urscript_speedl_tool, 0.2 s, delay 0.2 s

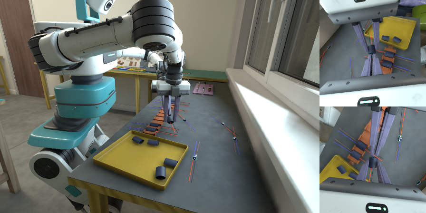R 56 307 697, -2 99 10, 99 0 17, 30. L 47 303 746, 11 72 -69, -99 0 -16, 5. Base. Camera 378, 1 34 94, 100 -3 0

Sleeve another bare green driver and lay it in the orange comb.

speedl(in_tool([0.000, 0.000, 0.000, 0.00, 0.00, 0.00]), a=5) # right
rq_move(201) # right
speedl(in_tool([0.000, -0.003, 0.001, 0.00, 0.00, 0.00]), a=5) # left
rq_move(220) # left
set_base([0.000, 0.000, 0.00])
